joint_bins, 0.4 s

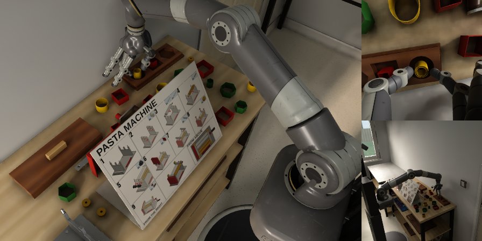R joints 22 61 11 52 -30 79 -104, 767 -208 50, 2 3 -100, 38 93 4, 36, tips 0 -31 176, 30 116 164, 0 29 178, -30 119 162. Torso joints 753. Base. Camera 199 518 915, 27 -55 -79, -86 -50 5

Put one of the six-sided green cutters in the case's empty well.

128 125 128 129 128 130 127 67 128 128 128 128 133 124 128 128 128 128 131 124 128 128 128 128
